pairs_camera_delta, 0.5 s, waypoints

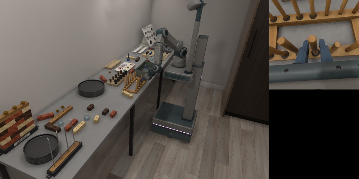R 61 -89 1997, -67 45 59, 40 -45 80, 22. Base. Camera 980, 3 -87 -50

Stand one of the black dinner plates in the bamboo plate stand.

position x=+38 y=-132 z=-90 rotation rx=-0.1 ry=+0.0 rz=+0.0 | base forward=+0 left=+0 turn_left=+0.0
